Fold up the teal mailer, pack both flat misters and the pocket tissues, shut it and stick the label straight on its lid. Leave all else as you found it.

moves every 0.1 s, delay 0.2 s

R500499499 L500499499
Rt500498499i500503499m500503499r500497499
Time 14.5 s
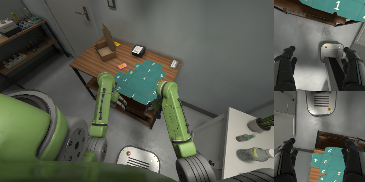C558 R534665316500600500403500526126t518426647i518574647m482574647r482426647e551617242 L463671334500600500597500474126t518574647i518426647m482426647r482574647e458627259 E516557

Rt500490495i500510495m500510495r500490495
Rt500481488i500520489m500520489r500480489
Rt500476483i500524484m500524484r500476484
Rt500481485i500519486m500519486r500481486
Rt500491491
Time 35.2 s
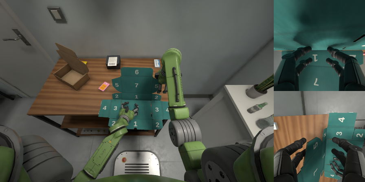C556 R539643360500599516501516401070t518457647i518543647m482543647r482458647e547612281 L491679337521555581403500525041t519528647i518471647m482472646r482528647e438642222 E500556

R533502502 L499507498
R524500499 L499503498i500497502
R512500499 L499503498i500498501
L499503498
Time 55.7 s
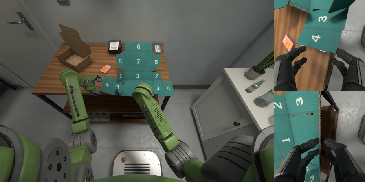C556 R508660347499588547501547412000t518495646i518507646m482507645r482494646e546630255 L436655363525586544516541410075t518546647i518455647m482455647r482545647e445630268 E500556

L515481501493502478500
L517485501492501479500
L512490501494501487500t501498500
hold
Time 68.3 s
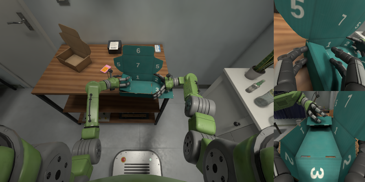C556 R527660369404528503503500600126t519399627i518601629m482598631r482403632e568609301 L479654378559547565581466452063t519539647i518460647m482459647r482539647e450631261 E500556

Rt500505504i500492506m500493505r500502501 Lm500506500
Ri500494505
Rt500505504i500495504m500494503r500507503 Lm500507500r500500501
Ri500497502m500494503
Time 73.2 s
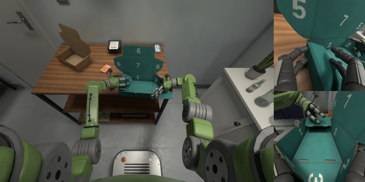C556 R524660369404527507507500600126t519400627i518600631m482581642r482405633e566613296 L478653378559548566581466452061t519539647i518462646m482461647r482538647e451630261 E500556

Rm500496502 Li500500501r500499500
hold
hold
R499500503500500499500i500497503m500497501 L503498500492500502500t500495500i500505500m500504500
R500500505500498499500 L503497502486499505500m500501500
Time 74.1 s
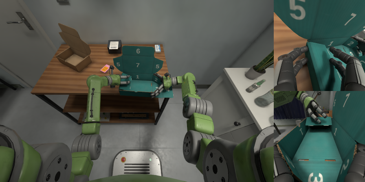C556 R524660371404527503503500600126t519402630i518596634m482579642r482406634e566612301 L479653380550560562586468461057t519534647i518461647m482460647r482538647e451627265 E500556

R500499503t499500500 L502504505502482514500t500494500
Rm500496502 L501504504500483514500t500494500
Rt500499499r500504502 L500503502499485513500t500494500
R500499499 L499503501500487511500t500494500
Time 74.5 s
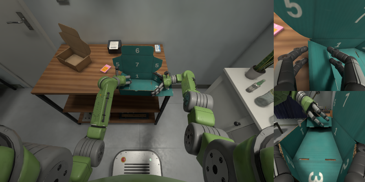C556 R525660374404527500500500600126t518403630i518596634m482580643r482407635e567609306 L479655382522565573598486483050t519527647i518461647m482460646r482538647e454628260 E500556

Rt501500500r500503502 L498503500501492507500t500494500
L497504499501496504500t500494500
L496504499t500494500
L496505499t500494500
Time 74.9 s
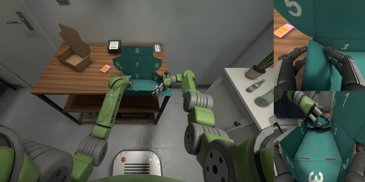C556 R525660374404528500500500600126t519402629i518596634m482579643r482408635e567609306 L478657382502567574600499498041t519519647i518461647m482460646r482538647e457627262 E500556

L495505499t500494500
L495504499t500498499i500504500m500504500r500496500
L495503499t500491495i500515497m500516498r500485497
Rt500503502i500496502m500494502r500505502 L495503499t500484491i500527493m500527494r500473493
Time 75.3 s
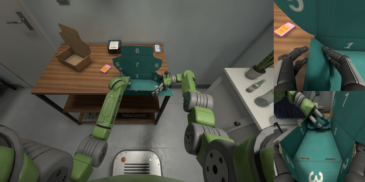C556 R525660374404528500500500600126t519402629i518596634m482579643r482408635e567609306 L476659382501567575600500499035t519513647i518462647m482460646r482538647e457628261 E500556

Rt500504503i500495503m500494503 L496502499t500480489i500531490m500531491r500469490
Rt500508506i500491504m500492504r500511506 L497501499t500487493i500520494m500518495r500482494
Ri500492504m500491504r500514507 L499499499i500515496r500493498
Ri500493503m500489504r500516508 L501497500t500490495m500511497
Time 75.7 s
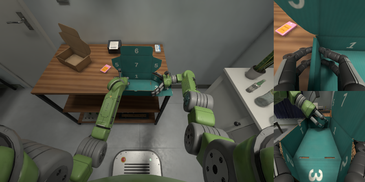C556 R525660373404528499499500600126t519405631i518592636m482576644r482408635e568609306 L474660382500567574600501499007t519503642i518480643m482480643r482509639e456628261 E500556

Ri500494503m500487505r500517508 Lt500484494i500519494m500517494r500492498
Rt500503501i500494502m500485505r500517508 L502497499500500499500t500483493i500519493
Rt500503501i500494502m500484505r500519508 L502498499t500482492i500520492m500518493r500493498
Rt500503502i500495503m500482505r500520509 Lm500519493r500496499
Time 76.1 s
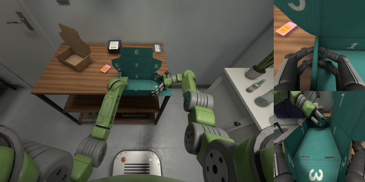C556 R525660373404528499499500600126t519409635i518583640m482575645r482412637e568608306 L474660382500567574600501499004t519502643i518482644m482482643r482503638e456628261 E500556

Rt500503502i500495503m500481506r500522510 Li500521491
Ri500495503m500479506r500523510 Lm500520492r500497498
Rt500504502i500494502m500476506r500525510 Lt500488493i500517494m500515494r500497498
Ri500493502m500475506r500527510 Lt500496498i500506498m500505498r500499499
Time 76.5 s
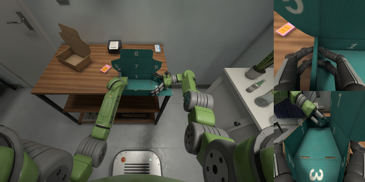C556 R525660373404528499499500600126t519411636i518576643m482574646r482412638e568608307 L474660382501567574600501498003t519501644i518481644m482481644r482502639e456628261 E500556

Rt500505502i500492502m500473506r500529510 L501498499t500501500i500499500m500499500r500501500
Rt500505503i500492503m500471507r500531511 Lt500501500i500499500m500499500
Rt500506503i500491503m500470506r500533511 Lt500502500i500499500m500499500r500502501
Ri500489503m500468506r500534511 Lt500502500i500499500m500499500r500502501
Rt500507503i500488504m500466506r500536511 Lr500502500
Ri500486504m500465506r500538511 L499499500t500501500i500500499m500500499r500502500
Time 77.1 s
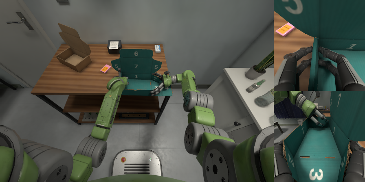C556 R525660374404528499499500600126t519412636i518574644m482573646r482413638e567608306 L474660382501567574600500499009t519503644i518478645m482477645r482504639e456628261 E500556

Rt500508504i500485505m500463506r500540512 L497500501500501500500m500501499
Ri500483505m500462506r500541512 L496500501i500501499
Rm500461506r500542512 L495499501
Ri500482505m500462506r500541512 L495499502500501500500i500501500m500501500
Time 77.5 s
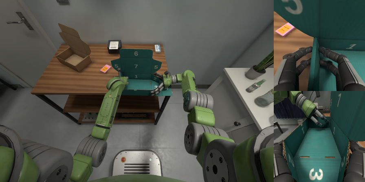C556 R525660374404528500500500600126t519412636i518573644m482573646r482413638e567609306 L474660383501567574600500498012t519504644i518477644m482476644r482507639e456628261 E500556

L495499502i500502500m500503500r500499499
Rt500507503m500463506 Lt500499499i500504500m500504500
Li500505500m500504500
Li500505500m500504500r500498499
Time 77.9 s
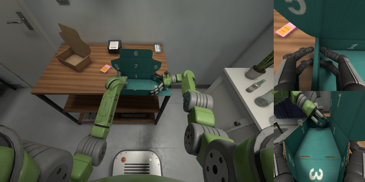C556 R524660374404528500500500600126t519412636i518573644m482573646r482413638e567609306 L473660383502567574600500497012t518506645i518478644m482478644r482508640e456628262 E500556

Ri500481505m500462506 Lt500497499i500505500m500505500
Lt500503502i500497503m500497503r500512507
Li500496502m500495502
Rm500463506 Lt500495498i500508498m500508498r500499502
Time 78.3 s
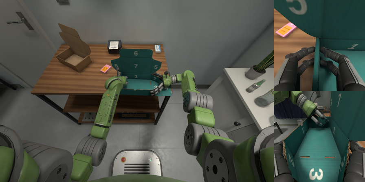C556 R524660374404528500500500600126t519412636i518573644m482573646r482413638e567609306 L472660383502567574600500497008t518507645i518483644m482482644r482508639e456628262 E500556

Lt500484492i500522491m500522491r500480492
Ri500480505m500462506 Lt500479488i500529486m500529486r500472486
Rm500461506 Li500524488m500523489r500480489
Lr500484491
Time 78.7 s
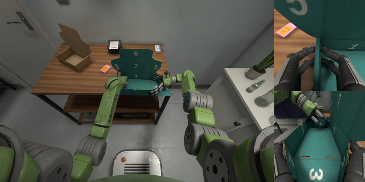C556 R525660374404528500500500600126t519412636i518573644m482573646r482413638e567609306 L472660383502567574600500497005t518507645i518486644m482486644r482509643e456628262 E500556

Rr500542512
Rm500462506
hold
hold
Ri500479505m500461506
hold
Rr500543512
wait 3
Ri500478506 L499500499
Rr500544512
L499499500
L499499500
hold
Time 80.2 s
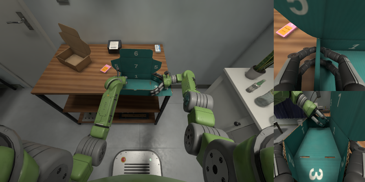C556 R525660374404528500500500600126t519412636i518573644m482573646r482413638e567609306 L472660383502567574600500497003t518506645i518487644m482487644r482507642e456628261 E500556

hold
L499503501502500500500t500486493i500517493m500515494r500489495
Ri500477505 L499507502504501500500t500489495i500512495m500511496r500493497
R500500498m500462506 L499513502504501499500t500491496i500509497m500508498r500496499
L499520501t500493496i500507497m500505498r500499499
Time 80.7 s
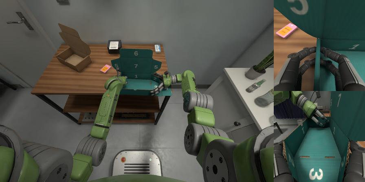C556 R525660374404528500500500600126t519412636i518573644m482573646r482413638e567609306 L472660384502565576600501496004t518506645i518487644m482487644r482507642e456628262 E500556

L499525500502500501500t500494497i500506497r500499500
L499529500502500502500i500505498m500504498r500500501
L499532499501500504500t500495498i500504499m500503499r500501501
Ri500476506 L498533499502500505500i500504499m500503500
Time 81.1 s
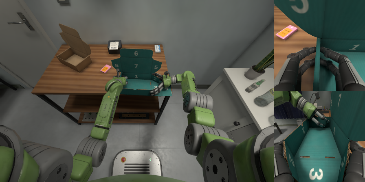C556 R525660375404527501501500600126t519412636i518573644m482573646r482413638e567609308 L472661386503562578600501495005t518507645i518486644m482486643r482508642e455629262 E500556

L498532500503499504500i500504499m500502500
Lt500497499r500501500
Rm500461506r500544512
L496525499
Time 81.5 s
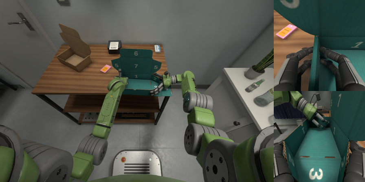C556 R524660375404527501502500600126t519412636i518573644m482573646r482413638e567609308 L472663386498565576600507497006t519505644i518483645m482484644r482509643e456629264 E500556

L496525499i500505498r500501501
L496526499502503499500i500505499
L496528499
L496529498501504502500
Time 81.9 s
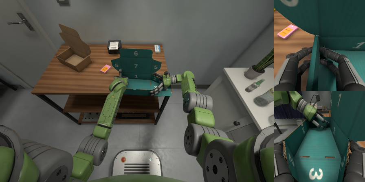C556 R524660375404527501502500600126t519412636i518573644m482573646r482413638e566609307 L472663386496563577600508499006t519505644i518483645m482484644r482509641e456630264 E500556

L496530498501503504500m500504499
Rr500545511 L495530498500503500500r500502503
L494530498499503495500
L494530498499502495500
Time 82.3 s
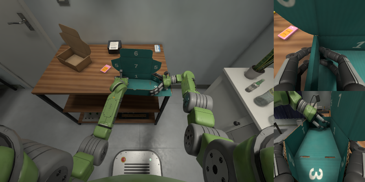C556 R524660375404527502502500600126t519412636i518573644m482573646r482413638e567610308 L473663387495562578599511498007t519504644i518482645m482484644r482509640e456630264 E500556

Rt499507503
hold
hold
L494515497500504497500
L494502497501504494500
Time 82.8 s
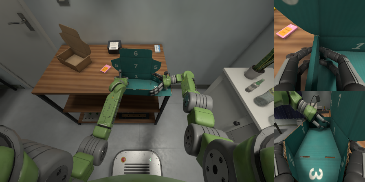C556 R524660375404527502502500600126t519412636i518573644m482573646r482413638e566609308 L472663387497562578600506499006t519505644i518482645m482483645r482507640e456630264 E500556

Rm500459506 L494500498
Ri500478505r500546512
Rm500462506 Lr500502501
hold
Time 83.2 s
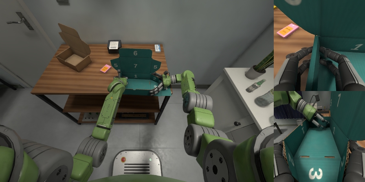C556 R524659374404527501501500600126t519411635i518572645m482572646r482413638e567609305 L472663385498562578600503501008t519505645i518482646m482482645r482508642e456630261 E500556

L498501497t500498500i500505499m500504499
L497500497t500499500i500502500m500502500r500500501
L496499498t500501500i500499500m500499500r500501500
L495498498r500501500
L494497498500505497500t500502500i500499500m500499500r500502500
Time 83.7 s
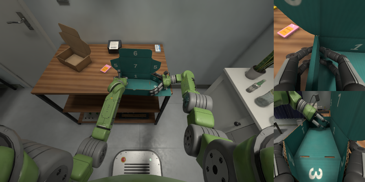C556 R524660374404527501501500600126t519412635i518572645m482572646r482413638e567609305 L472663385498562579600503500009t518506645i518481646m482481645r482508643e456630260 E500556

L494496498t500502500i500499500m500499500r500502500
Rt500517508i500484504m500466505r500535511 L494495498
L494495499498506498500t500501499
L494496500496506498500m500500499
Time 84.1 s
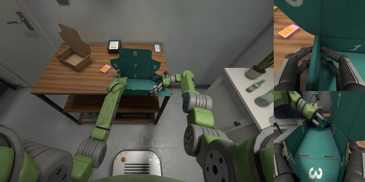C556 R523660374404527501501500600126t519411635i518572645m482572647r482413638e566609305 L472662385498561579600502500013t518508645i518479646m482479646r482511643e456630260 E500556

L495496500494506498500i500501499
L496497501495505498500t500497499i500502500m500502500
Ri500481505m500464506 L497498500497503499500i500503499m500503500r500497498
Lt500495498i500504500m500504500r500496498
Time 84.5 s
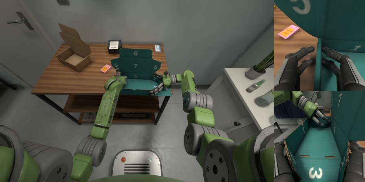C556 R524660374404528500500500600126t519413637i518573644m482573646r482414638e567609306 L471660385502565576600501497017t518512645i518479646m482479645r482514644e456628262 E500556

Lt500494498m500505500
Lt500493498r500496498
L499500500t501500500i500499501m500498501r500505503
R500500499 Lt500502501i500503501m500502502r500507504
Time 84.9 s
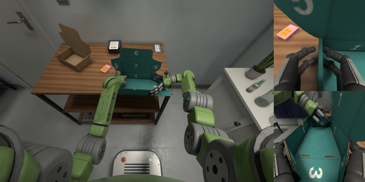C556 R524660374404528500500500600126t519413637i518573644m482573646r482414639e567609306 L470659385504566575600500494013t518512646i518483646m482482645r482513643e455628263 E500556

R499500499e500502500 L500501500499501500500t500503501m500502501
Re499503500 L500501500i500505500m500504500
R499500498 Li500505500m500505500
Li500504500m500505500r500501500
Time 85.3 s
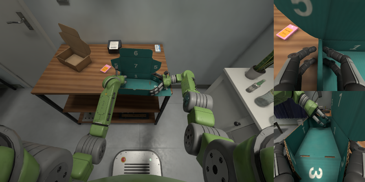C556 R524660374404528500500500600126t519413637i518573644m482573646r482414639e567609306 L470660385505567574600500494014t518515647i518485647m482484647r482519646e455628263 E500556

Lt500497499i500503499m500503499r500496499
Lt500488495i500514493m500513493r500483494
Rt499514506r500533510 Lt500480491i500525486m500524487r500472488
Lt500479489i500529483m500527484r500472486
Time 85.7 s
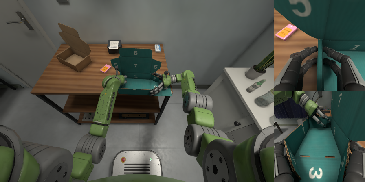C556 R524659374404528500500500600126t519413637i518573644m482573646r482414639e567609306 L470659386505567574600500493011t518515647i518489647m482489647r482519647e455627263 E500556

Lr500478489
Lt500483491i500525486m500523487r500480490
L500502499502500500500t500487494i500519490m500518491r500486494
L500506499504500500500t500490496i500515493m500513494r500491496
Ri500480505m500462506 L500512499504499499500t500492496i500513494m500511495r500493497
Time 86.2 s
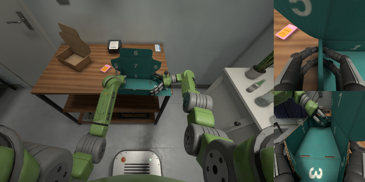C556 R524659374404528500500500600126t519413637i518573644m482573646r482414638e567609306 L470660386505567574600500493003t518511645i518492645m482492644r482511644e455627263 E500556

L500518499503499499500t500493497i500511495m500509496r500495498
L500523498502500501500t500493497i500510495m500507497r500496499
L500528498502500502500t500494497i500509496r500494498
L500531498502499504500t500494498i500508497r500494499
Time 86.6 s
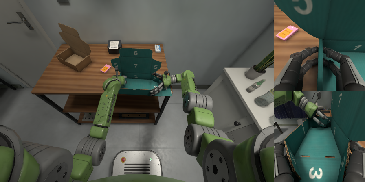C556 R524659374404528500500500600126t519413637i518573644m482573646r482414639e567610306 L470660387505563578600500494004t518512645i518491645m482492644r482512644e455629262 E500556

L500532498502499506500i500508497m500506499r500495499
L500533498t500495498i500507497m500505499
L500532498503497503500r500495498
hold
